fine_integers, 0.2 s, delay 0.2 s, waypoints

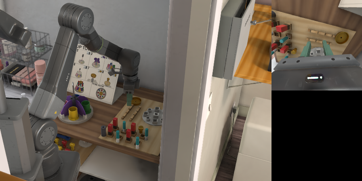R 485 -302 96, 0 0 -100, 100 -1 0, 38. Base. Camera -1002 -455 1126, 84 7 -55, 9 -100 1
48542,-30205,9645,-22251,-22109,-19,3793,0,0,0

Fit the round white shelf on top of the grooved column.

48427,-39745,7295,-22338,-22095,22,3793,-6,41,-1
